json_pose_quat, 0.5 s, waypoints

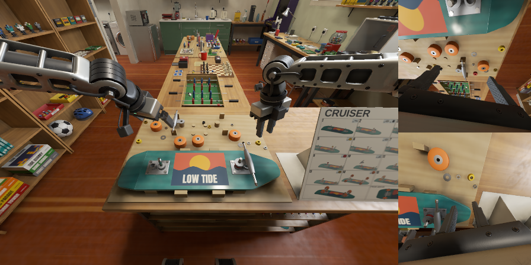R 462 -237 133, -9 -14 -99, 38 -92 10, 35. L 479 151 170, 45 -14 -88, 31 95 0, 110. Base. Head 0 45. Camera 121 0 469, 71 0 -71, 0 -100 0
{"right": {"position": [0.462, -0.237, 0.133], "rotation": [0.061, 0.979, 0.188, -0.058], "gripper": 0.035}, "left": {"position": [0.479, 0.151, 0.170], "rotation": [0.239, 0.154, 0.958, -0.037], "gripper": 0.110}, "base": [0.000, 0.000, 0.000], "head": [-0.002, 0.786]}

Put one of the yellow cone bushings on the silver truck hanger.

{"right": {"position": [0.509, -0.272, 0.056], "rotation": [0.061, 0.933, 0.304, -0.182]}, "head": [-0.004, 0.784]}
